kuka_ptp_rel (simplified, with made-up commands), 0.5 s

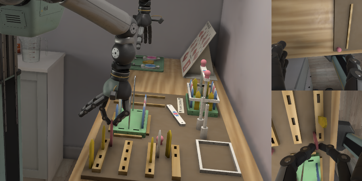R joints 104 42 -125 106 -67 7 -40, 476 -262 107, -10 -3 -99, -98 -18 11, 4, tips 0 -11 145, 23 102 129, 0 11 147, -23 102 129. L joints 144 74 -145 120 -81 9 -139, 407 425 228, 0 0 -100, 0 -100 0, 126, tips 0 76 145, 23 -74 147, 0 -74 147, -23 -74 147. Torso joints 804. Base. Camera 817 -1439 631, -21 92 -32, 97 24 7

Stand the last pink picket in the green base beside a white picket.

R: PTP_REL {A1 1.48, A2 0.45, A3 0.62, A4 1.06, A5 -1.30, A6 0.95, A7 0.47}
R: GRIP(0.0)
R: SET_thumb({thumb_x 0.0, thumb_y 10.5, thumb_z -6.4})
R: SET_index({index_x 0.0, index_y -7.5, index_z 6.8})
R: SET_middle({middle_x 0.0, middle_y -18.3, middle_z -11.1})
R: SET_ring({ring_x 0.0, ring_y -8.2, ring_z 7.1})
